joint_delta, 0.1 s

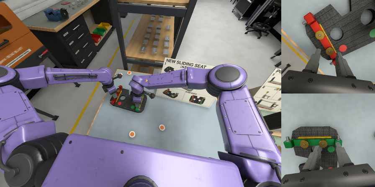R joints 101 2 64 93 82 76 151, 403 74 84, -3 1 -100, -100 -5 3, 42. L joints 114 59 46 116 -69 -75 -155, 445 263 84, 2 0 -100, -74 -67 -1, 41. Torso joints 824. Base. Head 9 58. Camera 118 11 675, 52 8 -85, 16 -99 0

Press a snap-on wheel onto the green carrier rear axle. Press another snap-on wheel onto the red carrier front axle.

R494517528562558519251500 L514481500463503520742500
